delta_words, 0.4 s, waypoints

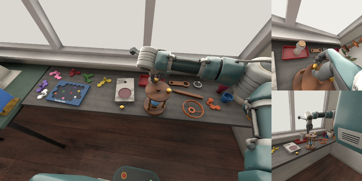R 108 460 420, -1 100 1, 75 0 66, 19, tips 15 29 124, 24 62 125, 6 62 125, -10 43 56, -22 42 51. Base. Camera 660, 0 80 60, 100 0 0

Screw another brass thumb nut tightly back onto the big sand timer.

R left 1 down 3 near 2 tipnear 1 cw 45 close 15t501511497i499494498m500494498r500500500l500500500 B500500500
